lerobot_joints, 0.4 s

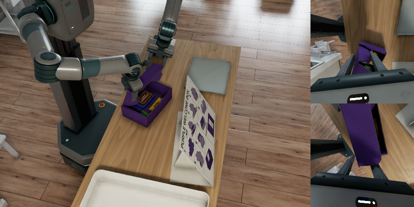R joints 99 37 -111 98 -68 75 -9, 561 -178 177, -26 14 -96, 86 -42 -29, 60. L joints 96 21 -107 92 113 -74 -1, 562 31 177, -26 -13 -96, 87 39 -29, 60. Torso joints 836. Base. Camera 1326 -1055 1345, -39 55 -73, 84 54 -4
{"right_j1.pos": 99.0, "right_j2.pos": 37.4, "right_j3.pos": -110.5, "right_j4.pos": 98.5, "right_j5.pos": -67.7, "right_j6.pos": 75.4, "right_j7.pos": -9.5, "right_grip.pos": 47, "left_j1.pos": 96.5, "left_j2.pos": 20.7, "left_j3.pos": -106.7, "left_j4.pos": 92.2, "left_j5.pos": 112.9, "left_j6.pos": -74.0, "left_j7.pos": -0.7, "left_grip.pos": 47, "t1.pos": 836.0, "forward.pos": 0.0, "left.pos": 0.0, "turn_left.pos": 0.0}

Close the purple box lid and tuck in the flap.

{"right_j1.pos": 95.6, "right_j2.pos": 35.7, "right_j3.pos": -111.3, "right_j4.pos": 94.1, "right_j5.pos": -69.3, "right_j6.pos": 73.6, "right_j7.pos": -12.4, "right_grip.pos": 47, "left_j1.pos": 93.8, "left_j2.pos": 19.5, "left_j3.pos": -108.3, "left_j4.pos": 88.1, "left_j5.pos": 111.6, "left_j6.pos": -72.2, "left_j7.pos": -3.9, "left_grip.pos": 47, "t1.pos": 835.2, "forward.pos": 0.1, "left.pos": -0.2, "turn_left.pos": 0.0}
